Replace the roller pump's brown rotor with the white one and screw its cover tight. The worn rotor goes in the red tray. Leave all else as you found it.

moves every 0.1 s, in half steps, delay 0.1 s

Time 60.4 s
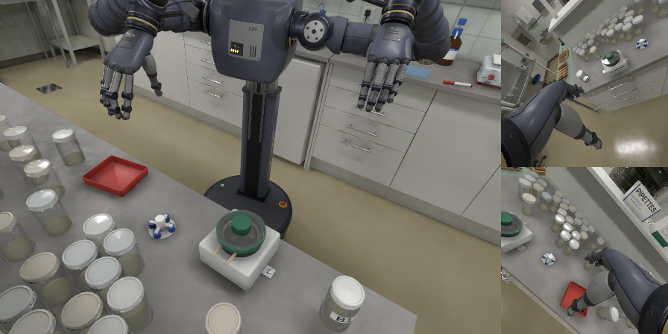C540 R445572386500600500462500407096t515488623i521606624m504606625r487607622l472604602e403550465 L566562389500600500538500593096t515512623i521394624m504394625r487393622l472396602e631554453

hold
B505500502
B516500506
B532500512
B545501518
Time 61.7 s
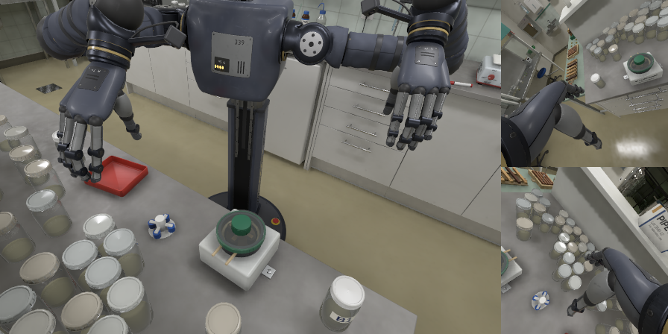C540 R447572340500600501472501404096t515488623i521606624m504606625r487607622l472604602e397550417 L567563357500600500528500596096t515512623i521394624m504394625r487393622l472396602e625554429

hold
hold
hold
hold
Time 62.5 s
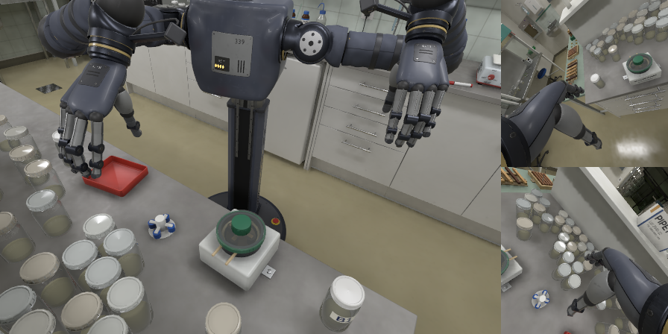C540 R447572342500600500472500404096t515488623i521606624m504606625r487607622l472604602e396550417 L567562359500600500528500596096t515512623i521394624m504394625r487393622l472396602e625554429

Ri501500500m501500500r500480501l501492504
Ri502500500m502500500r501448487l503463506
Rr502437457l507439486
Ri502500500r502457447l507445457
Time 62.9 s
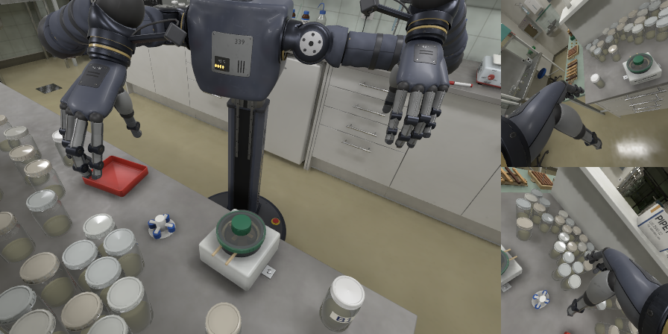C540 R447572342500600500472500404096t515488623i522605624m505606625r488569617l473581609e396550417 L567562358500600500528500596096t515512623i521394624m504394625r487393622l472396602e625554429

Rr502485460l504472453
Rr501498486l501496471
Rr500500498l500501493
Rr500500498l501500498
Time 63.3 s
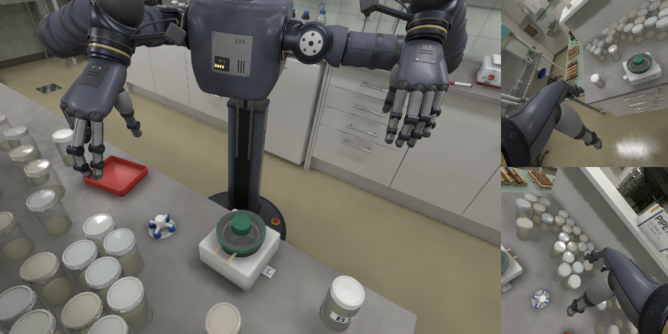C540 R447572342500600500472500404096t515488623i524605624m506606625r490540569l479539562e396550417 L567562358500600500528500596096t515512623i521394624m504394625r487393622l472396602e625554429

Rr500500498l500500498 Lr500502500
Rr500500498l500500498 Li501500500m501500500r500520501l501508504
Rr500500498 Li502500500r501552487l503537506
Lm502500500r502563458l507561486
Li502500500r502543447l507555457
Lr502515460l504528453
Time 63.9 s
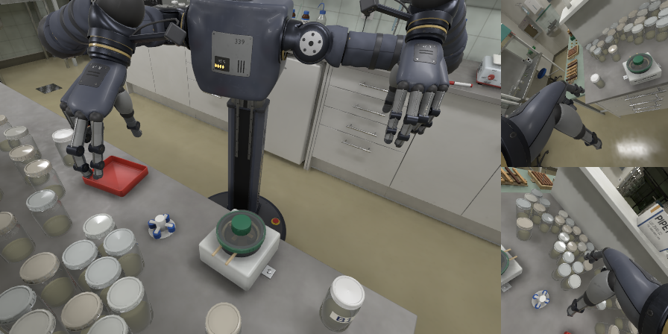C540 R447572342500600500472500404096t515488623i524605624m506606625r490540567l479539560e396550417 L567562358500600500528500596096t515512623i523395624m505394625r488445608l474434608e625554429

Lr501502485l501504471
Lr500500498l500499493
Lr500500498l501500498
Lr500499497l500500498
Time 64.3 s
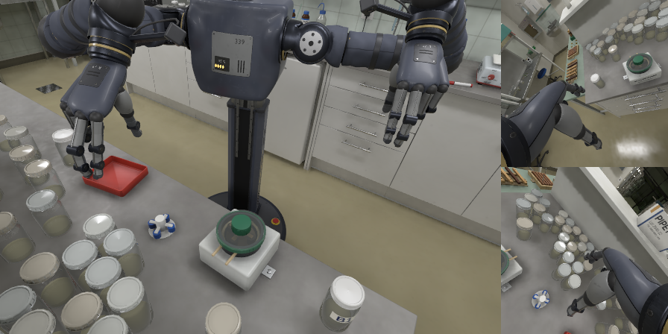C540 R447572342500600500472500404096t515488623i524605624m506606625r490540567l479539560e396550417 L567562358500600500528500596096t515512623i524395624m506394625r490460570l479461562e625554429

Lr500500498l500500498
Lr500500498
hold
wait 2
R485500508t500504501i500493501m500496500 L484510494500514500500t500496501i500507501m500504500e505454522
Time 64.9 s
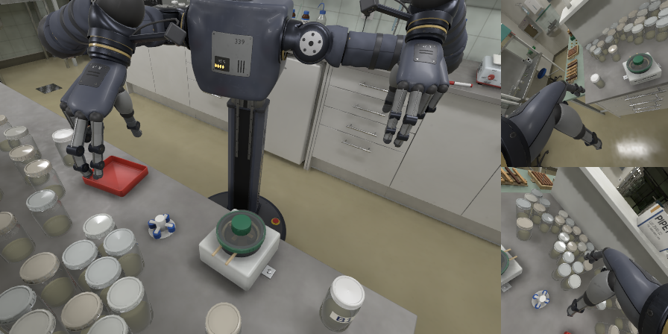C540 R447572342500600500472500404096t515488623i524605624m506606625r490540567l479539560e396550417 L567562358500600500528500596096t515512623i524395624m506394625r490460566l479461560e625554429

R473500517t500512501i500485501m500488500e487502510 L463518488500530500500t500488501i500515501m500512500e478558448
R464500522t500511501i500486501m500488500e469506521 L446526484500548500500t500489501i500514501m500512500e464602415
R468500520t500513500i500489500m500488500 L417536472500570500500t500487500i500511500m500512500
R474502509t500512500i500489500m500488500 L413540467500580497500t500488500i500511500m500512500
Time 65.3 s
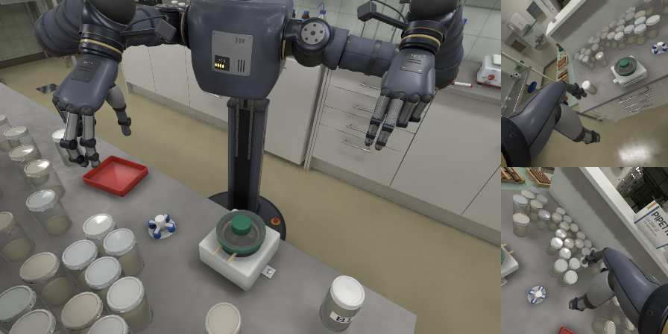C540 R442572345500600500472500404082t515498624i524592626m506596625r490540567l479539560e392551420 L562565357499600500545501590082t515502624i524408626m506404625r490460566l479461560e623561423

R481502507t500513500i500489500m500488500 L419542472500584500500t500487500m500512500
Rt500513500i500489500m501488500 L422540474499588502500t500494500i500504500m500505500
Rt500512500i500495500m501488500 L425538477500590500500t500495500i500502500m500505500
Ri500495500m500495500 L425538474500590500500t500491499i500505499m500504499r500500499l500499499
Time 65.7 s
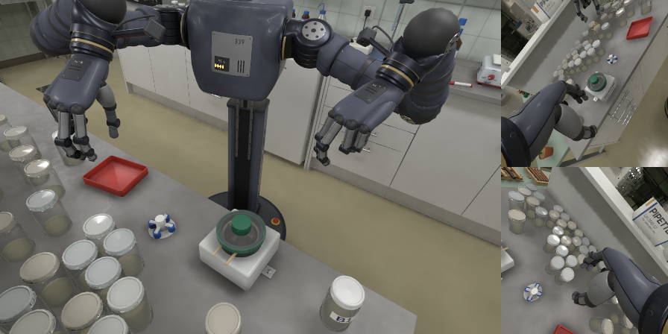C540 R438572347500600500472500404054t515512624i524579626m506582625r490540567l479539560e389551422 L544574350500600500588500547057t515489624i524418626m506417625r490460566l479461560e608575403

R498500499t500502500i500496500m500495500 L427538473500590500500t500498500i500501500m500503500r500499500e413508430
Rt500498500i500499500m500499500 L425538474499592502500t500490499i499505499m500505499r500500499e423480439
Rt500508499i499495499m500493499r500500498l500501499 L425536477499592502500t500503500i500498500m500499500r500500501e425458443
Rt500502500i500499500m500499500r500500499 L427536475499590502500l500501501e417446444
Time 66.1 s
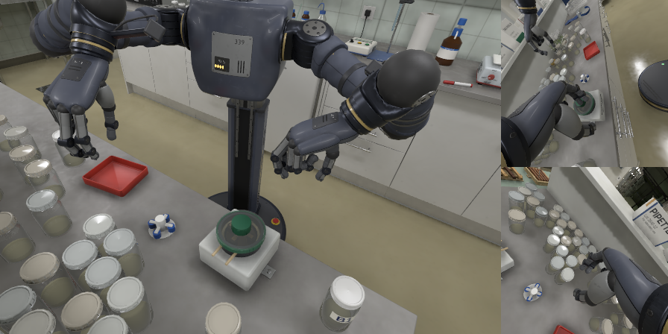C540 R438572347500600500472500404042t515518624i524574626m507575625r490540566l479539560e389551422 L526583344500600501596500472045t515482624i523422625m506421625r490460566l479460559e590577388

Rt500509499i500495499m500496499 L427538475499588502500e404442446
Rt500498500i500501500m500502500r500500501 L425540474499588502500e389438452
L427542473499586502500e375442463
L437542476497574500500e379454477
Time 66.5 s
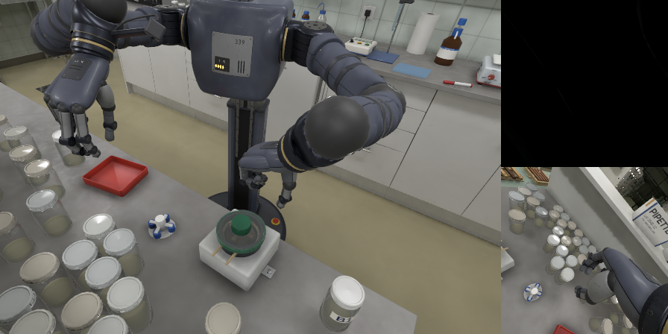C540 R438572347500600500472500404033t515524624i523571625m506572625r490540566l479540559e389551422 L510592338500600501559501419052t515486624i524419625m506419625r490460567l478461560e569565377

L447544482498560499500e387456486
Rl500499501e499500502 L466544487498550499500e409462497
Re499500502 L485546493499542502500e436480502
L498544496499532502500e463498503
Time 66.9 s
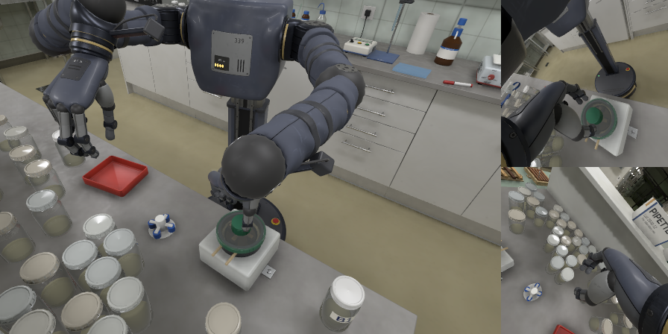C540 R438572347500600500472500404037t515521624i523573625m506573625r490540566l479539560e388551423 L500601335500600500519500402052t515486624i524419625m506419625r490460567l478461560e545555373

L501534498499518502500
L502520501500508500500
hold
hold
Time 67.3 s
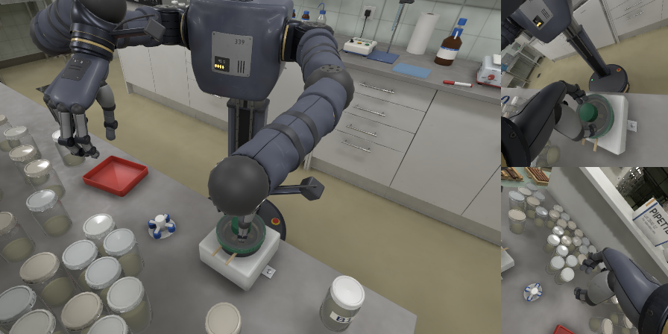C540 R438572347500600500472500404037t515521624i523573625m506573625r490540566l478539560e389551423 L500607335500600500507500400052t515486624i524419625m506419625r490460567l478461560e540556374

L500500500
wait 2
Lt500499500i500501500
Lt500495500i500505500m500504500
L503500500
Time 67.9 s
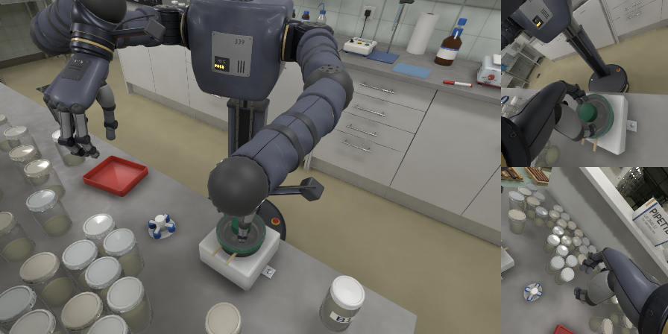C540 R438572347500600500472500404037t515521624i523573625m506573625r490540566l478539560e389551423 L500607335500600500507500400052t515486624i524419625m506419625r490460567l478461560e540556374

Lt500495500i500505500m500504500
Lt500497500i500504500m500504500
Lt500497500i500504500m500504500
Lt500497500i500504500m500504500
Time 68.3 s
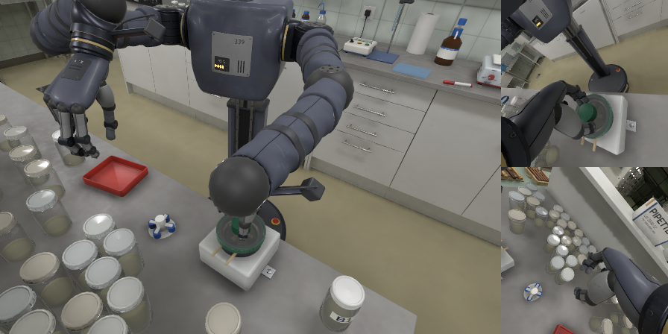C540 R438572347500600500472500404037t515521624i523573625m506573625r490540566l478539560e389551423 L500607334500600500507500400042t515481624i524425625m506424625r490460567l478461560e540556374

Lt500497500i500504500m500504500
Lt500497500i500504500m500504500
Lt500497500i500501500m500504500
Lt499500500m500499500r500500499
Lt501484496i499508498m500507498r500500498l501499498
Lt503467489i498517495m500515494r500500497l501500497
Lt505457481i497522492m499521491r500500497
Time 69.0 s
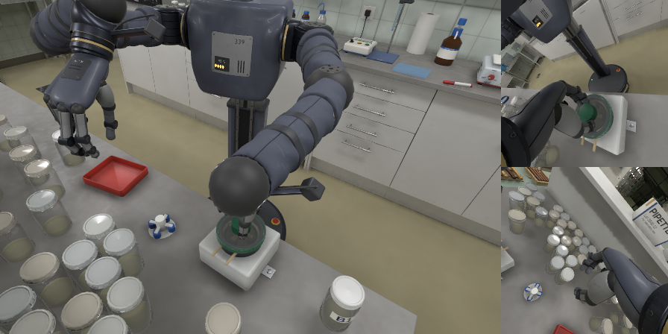C540 R438572347500600500472500404037t515521624i523573625m506573625r490540566l478539560e389551423 L500607335500600500507500400033t515478624i524430625m506429625r490460566l479461560e540556374

L500498500500494500500i497522493r500500497l501500497
L499498502500468500500t505458481i497523492m500522491r500500497
L499498502497438500500r500500497l501499497
Re500500500 L499498502497412500500r500500497e602500502
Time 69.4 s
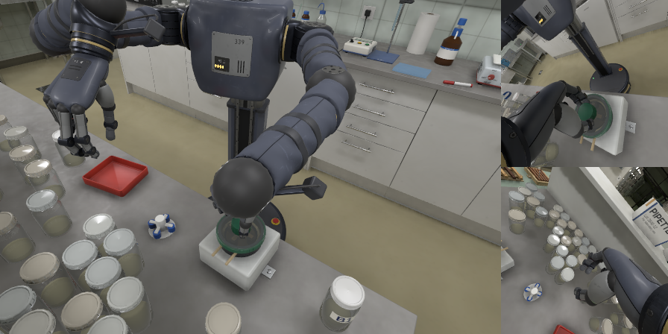C540 R438572347500600500472500404037t515521624i523573625m506573625r490540566l478539560e389551423 L500608334500600500517500401029t514475624i524431625m505430624r490460562l479461556e543557373

L497498500499398502500
L494498498500392503500t516458481i496520493r500499497l500500498e622500519
L494498495499390502500t519458481
Re499500502 L497498495499390502500e610484534
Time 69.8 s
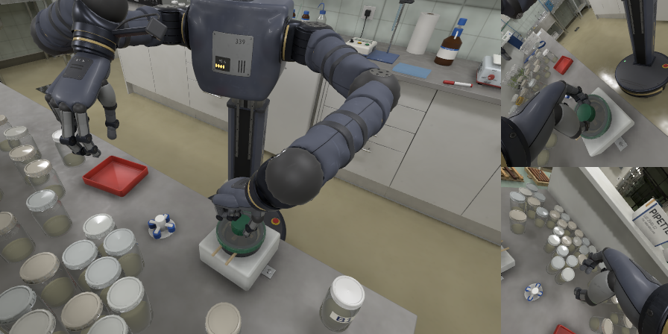C540 R439572347500600500472500404037t515521624i523573625m506573625r490540566l478539560e389551423 L501607335501600500575500434028t506475623i526434624m509429625r491460559l479460553e566557375

L500500497499392502500t513457480m497522491r499499498l500499499
L500500500499402502500e571468533
L502500501500412500500e549458528
L499500502500420500500t506457480i495522492m500519492r500498499l500499499
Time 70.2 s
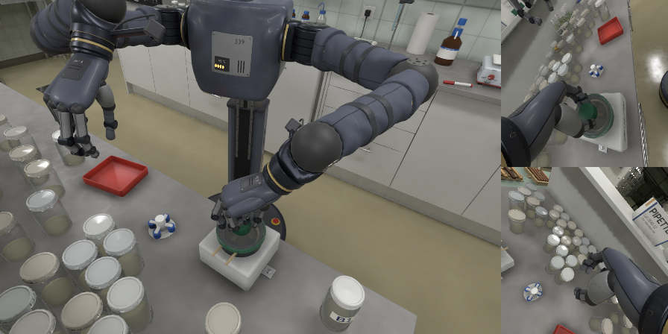C540 R438572347500600500472500404037t515521624i523573625m506573625r490540566l478539560e388550423 L500607334500600500600500505029t518476624i526432625m506432624r490459557l479459552e585552382

L499500502500426500500e516452516
L499500502500430500500
L499500502500430500500e497476503
L499500502500426500500t503457480i497523492
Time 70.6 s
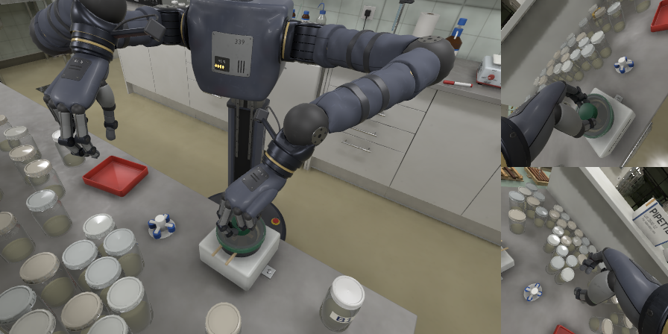C540 R438572347500600500472500404037t515521624i523573625m506573625r490540566l478539560e388550423 L500607334500600500582500557029t519476624i524431625m505432624r490457556l478458551e589543386

L499500502500422500500
L499500502500414497500
L499500502500402497500
L498500499500394497500
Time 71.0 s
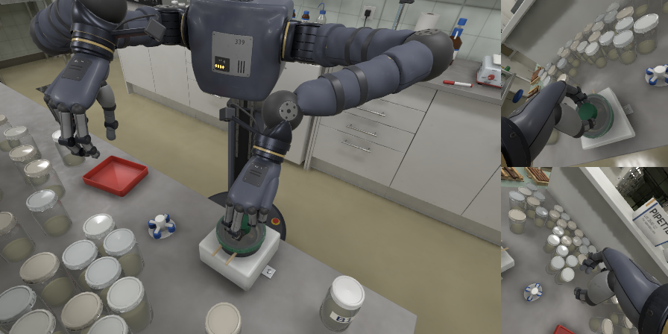C540 R438572347500600500472500404037t515521624i523573625m506573625r490540566l478539560e389550423 L500607335499600500539500592029t518476624i524431625m506432625r490457556l478458551e585540384

L498500499500392497500e409488469
L498500499500392497500
L498498499500392497500e403502476
L498498499501392498500t503457480
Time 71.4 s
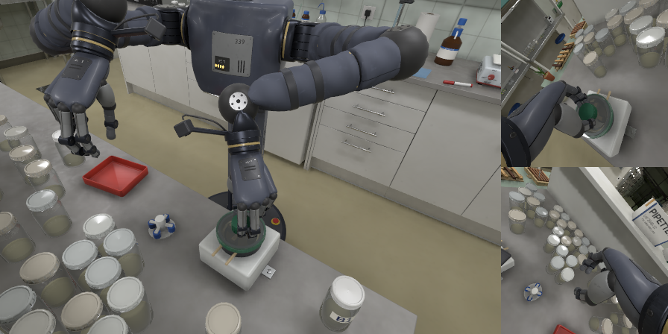C540 R438572347500600500472500404037t515521624i523573625m506573625r490540566l478539560e389550423 L500607335499600500463500593029t518476624i524431625m506432625r490457556l478458551e567539378

L500500497501392498500e409512487
L500500500501392498500e404492496
L500500500501392498500e408482504
L500498500501402498500
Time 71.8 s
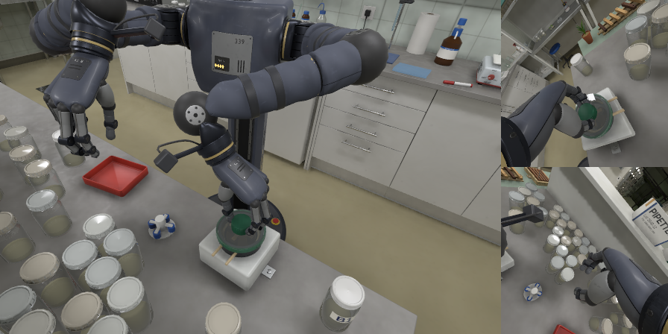C540 R438572347500600500472500404037t515521624i523573625m506573625r490540566l478539560e388550423 L500607335499600499408499540029t516476624i524432625m506431625r490457556l478458551e548539375

L500498500501418498500t504461483i498520493m500518492e449518502
L500498500501446498500t505458480i497523492m500520491
L500498500500476500500t504464486i497519494m500516493
Lt505470489i497516495m500515494
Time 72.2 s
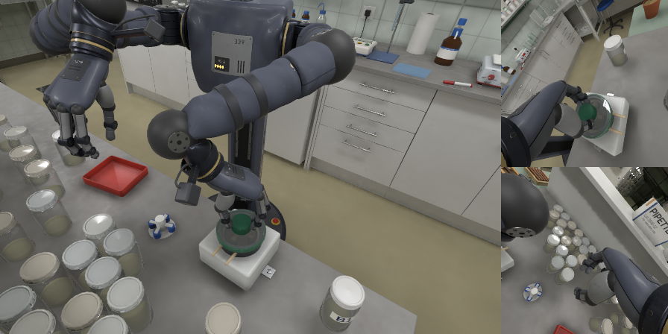C540 R438572347500600500472500404037t515521624i523573625m506573625r490540566l478539560e388550423 L500607334500600500402500482029t514475624i525432625m506431625r490457556l478458551e536541376

hold
Lt505467488i497517495m500516494
Lt502483496i498508498m500508498
L500498500500502500500t499500500i499500500m499500500
Lt500501500i500498500m500498500
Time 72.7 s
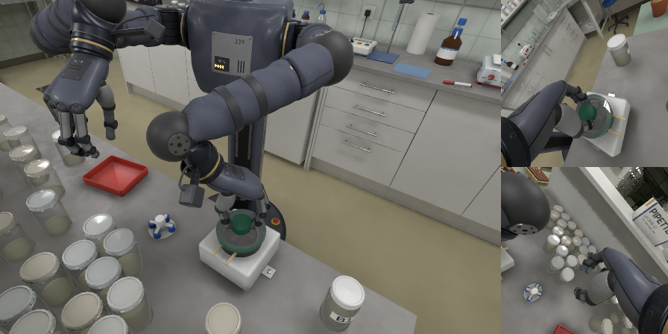C540 R438572347500600500472500404037t515521624i523573625m506573625r490540566l478539560e389550423 L500607334500600500402500479031t514476624i524431625m506430625r490457556l478458551e536541375

L500498500500502500500t500502500i500497500m500497500
Lt500503500i500496500m501496500
L499498502500502500500t500509500i500492500m500492500r500502502l500501501
L499498502500522500500t501507500i500494500m500494500r500501504l500501503
